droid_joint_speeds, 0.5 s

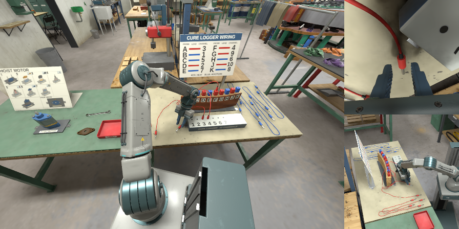R joints 66 51 -49 100 39 74 -17, 4 -440 35, 16 36 -92, -91 42 0, 28. Torso joints 528. Base. Head -77 47. Camera -59 72 679, 15 -66 -73, -97 -22 0

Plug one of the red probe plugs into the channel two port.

[0.00, 0.06, 0.00, 0.03, 0.08, -0.06, -0.05, 0.74, 0.003, 0.000, 0.000, 0.000, 0.00, 0.00]
